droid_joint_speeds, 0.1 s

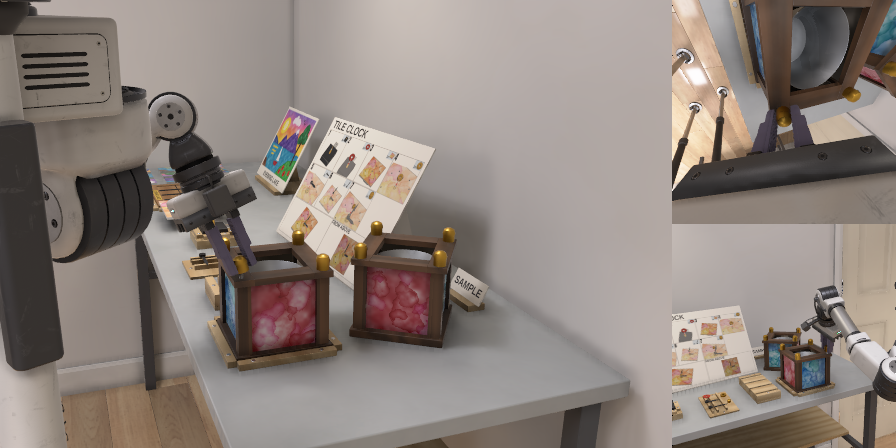R joints -108 68 73 142 81 95 -111, 513 121 159, 23 -34 -91, 94 -18 30, 20. Torso joints 621. Base. Camera -47 -663 504, 66 69 -29, 73 -69 1

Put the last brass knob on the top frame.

[-0.01, 0.13, 0.05, 0.00, -0.04, -0.09, -1.26, 1.00, 0.002, 0.000, 0.000, 0.00]
